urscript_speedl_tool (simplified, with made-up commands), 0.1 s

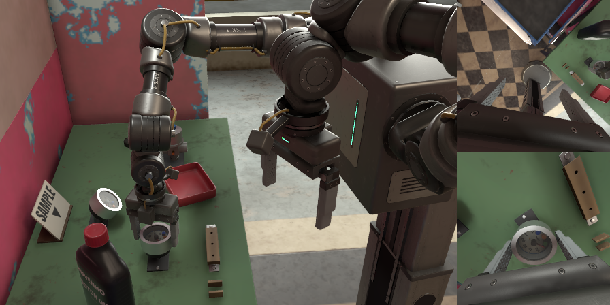R -182 800 879, -1 100 0, 96 0 -27, 84. L 91 445 571, 0 100 1, -56 0 83, 110. Base. Camera 862, -1 54 84, 100 1 0

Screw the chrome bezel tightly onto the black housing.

right: speedl(in_tool([0.004, -0.007, 0.001, 0.00, -0.02, -2.06]), a=5)
right: rq_move(60)
left: speedl(in_tool([0.000, 0.000, 0.000, 0.00, 0.00, 0.00]), a=5)
left: rq_move(0)
set_base([0.000, 0.000, 0.00])
